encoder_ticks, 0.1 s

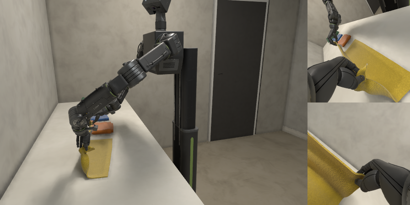R joints 24 36 -75 92 -39 -48 103, 497 -111 912, 45 12 -89, 89 4 45, 0, tips 13 41 101, 18 50 106, 3 46 105, -10 42 103, -23 44 92. L joints 65 38 -105 54 130 -53 -112, 523 256 918, 12 9 -99, 25 96 12, 0, tips 19 -41 101, 17 -53 106, 3 -46 104, -11 -43 103, -23 -44 91. Torso joints 934. Base. Camera 470 1245 1372, -27 -93 -24, -96 29 -2
2324,2456,1199,3098,1600,1504,3223,0,13,41,101,18,50,106,3,46,105,-10,42,103,-23,44,92,2790,2478,848,2660,3527,1441,778,0,19,-41,101,17,-53,106,3,-46,104,-11,-43,103,-23,-44,91,934,0,0,2048

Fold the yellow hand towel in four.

2291,2458,1196,3123,1571,1469,3234,0,19,70,80,16,27,94,4,37,99,-10,42,103,-23,44,92,2798,2487,821,2702,3492,1458,807,0,19,-70,81,16,-26,94,4,-38,100,-11,-43,102,-23,-44,91,934,0,0,2048
